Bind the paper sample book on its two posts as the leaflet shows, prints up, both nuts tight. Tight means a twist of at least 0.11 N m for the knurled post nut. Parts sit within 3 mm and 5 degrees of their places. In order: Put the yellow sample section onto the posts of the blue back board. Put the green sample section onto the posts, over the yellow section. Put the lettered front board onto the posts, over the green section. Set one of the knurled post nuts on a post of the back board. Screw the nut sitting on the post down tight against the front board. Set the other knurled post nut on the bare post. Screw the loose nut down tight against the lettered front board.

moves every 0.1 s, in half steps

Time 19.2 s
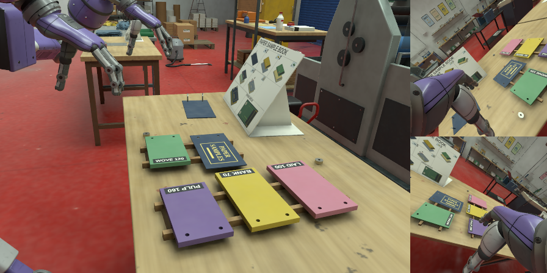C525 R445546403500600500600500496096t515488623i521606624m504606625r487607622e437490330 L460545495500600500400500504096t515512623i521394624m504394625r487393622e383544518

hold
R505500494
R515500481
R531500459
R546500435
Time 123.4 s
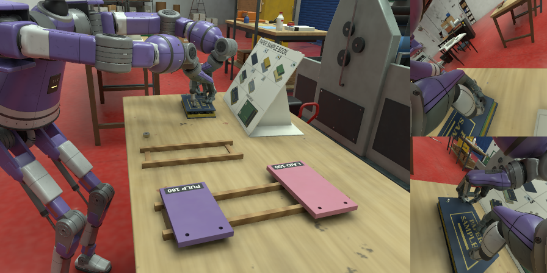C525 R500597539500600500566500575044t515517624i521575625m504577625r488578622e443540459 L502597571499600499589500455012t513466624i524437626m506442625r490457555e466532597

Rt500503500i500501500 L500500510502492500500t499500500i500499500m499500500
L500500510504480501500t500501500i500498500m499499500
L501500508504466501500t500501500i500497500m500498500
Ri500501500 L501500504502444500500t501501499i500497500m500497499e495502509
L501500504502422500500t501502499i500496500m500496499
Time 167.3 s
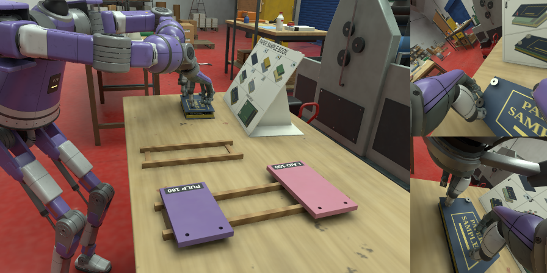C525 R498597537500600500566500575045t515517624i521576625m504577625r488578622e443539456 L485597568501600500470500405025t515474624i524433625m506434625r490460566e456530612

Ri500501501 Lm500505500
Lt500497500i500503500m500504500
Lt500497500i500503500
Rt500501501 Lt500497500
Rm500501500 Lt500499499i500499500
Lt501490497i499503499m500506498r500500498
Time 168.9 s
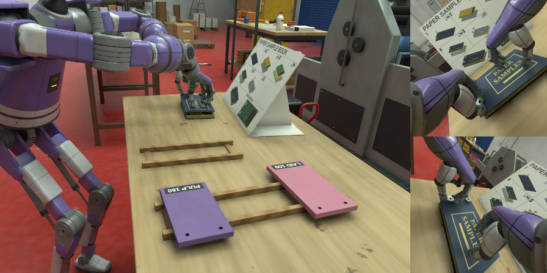C525 R498597537500600500566500575045t515517625i522577625m504577625r488578622e443539456 L485597568499600500400499504012t516467624i524439625m506440625r490459557e429533634

L500502500498596500500t499487496r500499499
Ri499500501 L500502500498590500500i499506498m500507497e449514518
L500502500498586500500t499488496r500499499
Rt500499501 L500502500498582500500
L502502500500580502500
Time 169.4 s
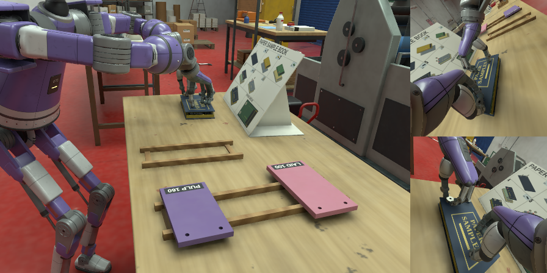C525 R498597537501600501566499575045t515516624i521577626m504577625r488578622e443540456 L485597568500600500433500574013t515467623i524439625m506440625r490457556e418535639

Ri499500500 L502502500500580502500
L500502500500584500500t501486496m500509496
L500500500500592500500e556488478
L500500500500602500500e574480467
L500502498500608500500
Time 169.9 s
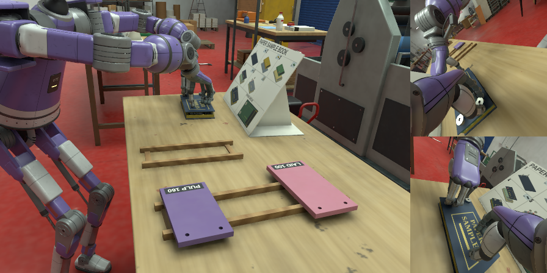C525 R498597537500600500566500575045t515517624i521577625m504577625r488578622e443539456 L485597568500600500510500599013t515467624i524439625m506440625r490457556e430533634

L500502498500614500500e590478445
L498500500500614500500t500487496m500508497
L500500500500614500500
L500502500502614502500e569488432
Ri501500500 L498500500502614500500t501488496i499504499m500507497
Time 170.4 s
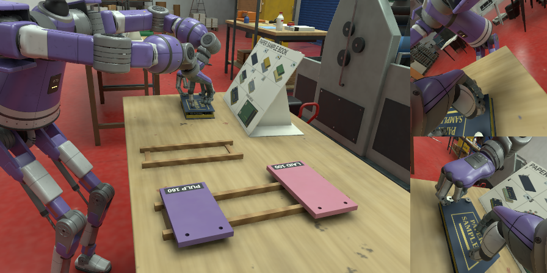C525 R498597537500600500566500575045t515516624i521577625m504577625r488578622e443540456 L485597568500600499591500541013t514468624i523439624m506440625r490457556e452529617

Rt501500500 L498500500502614500500t501488496e548488439
L500502500502612500500m500506498
L500502500502614500500m500505498e529486454
L500500502500602498500t500489497
Rt499500500 L500500502500562500500
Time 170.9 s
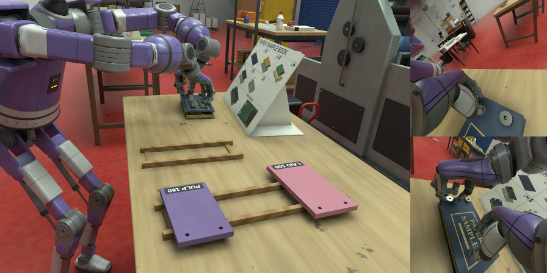C525 R498597537500600500566500575045t516517624i522577625m504577625r488578622e443539456 L485597568500600499586500449013t515468624i523439625m506441625r490457556e461526605

Ri499500500
Ri499500501
L502500500500500498500
hold
hold
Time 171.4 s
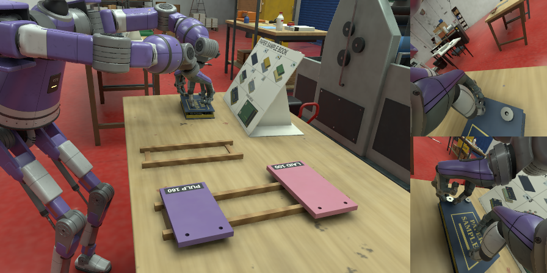C525 R498597537501600501566499575045t515516624i521576626m504577625r488578622e443539456 L485597568500600500583500445013t515468624i523439625m506441625r490457556e462526604

Rt500501501 L500502502500494500500t500492497i500502499m500503498
L500502502500484500500t500498500i500501500m500501500
L500502502500450500500t500501500i500499500m500499500
Ri500500499 L500502500500414500500t500501500i500498500m500498500e484504526
L502502500500394500500t501501500i500498500m500498500
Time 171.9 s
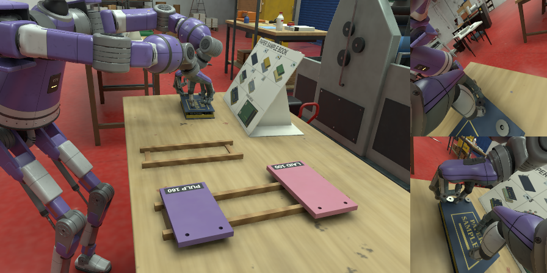C525 R498597537500600500566500575045t515517625i521577626m504577625r488578622e443539456 L485597568500600500599500486018t514471624i523438625m506439625r490457556e460527607

L502502502500390500500t501501500i500497500m500497500
Rt499500500 L502500502500390500500t501503500i500497500m500496500e454508560
L502500500500392500500
Rt499500499 L502500500498392500500t500502500e437506565
L502500500498390500500i500499500m500497500r500502505
